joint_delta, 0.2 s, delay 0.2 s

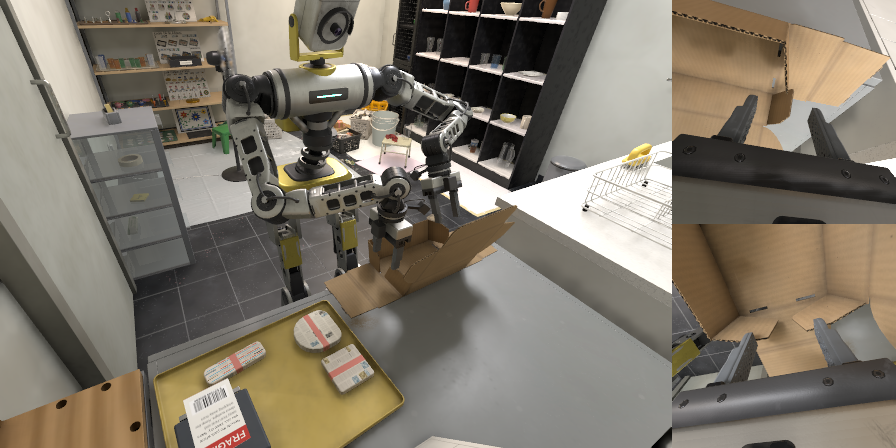R joints 49 5 -59 86 45 -107 151, 427 7 889, 1 0 -100, 100 2 1, 69. L joints 26 67 -50 135 34 -77 65, 381 255 912, 49 2 -87, -4 100 0, 62. Torso joints 460. Base. Camera 949 -432 1451, -72 40 -57, 47 88 2

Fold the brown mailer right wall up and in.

R486500495483494518497457 L481442472393448560469500 B500500500
